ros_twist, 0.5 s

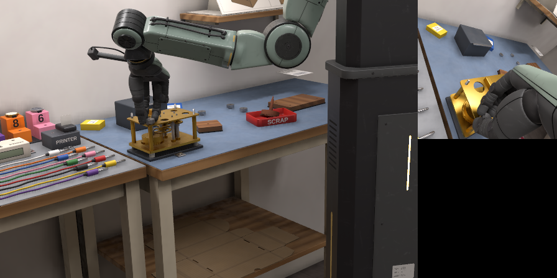R 276 467 114, 0 1 -100, 91 -40 0, 11, tips 28 43 148, 31 67 148, 8 79 151, -14 52 67. Base. Camera -1268 537 510, 95 -14 -29, -15 -99 -4

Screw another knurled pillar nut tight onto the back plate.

twist: {linear: {x: 0.030, y: -0.010, z: 0.053}, angular: {x: 0.00, y: -0.02, z: 0.12}}
gripper: {position: 0.039}
thumb: {thumb_x: -0.012, thumb_y: -0.024, thumb_z: 0.001}
index: {index_x: 0.000, index_y: 0.031, index_z: 0.003}
middle: {middle_x: 0.000, middle_y: 0.008, middle_z: -0.001}
ring: {ring_x: 0.001, ring_y: -0.007, ring_z: 0.021}
cmd_vel: {linear: {x: 0.000, y: 0.000}, angular: {z: 0.000}}
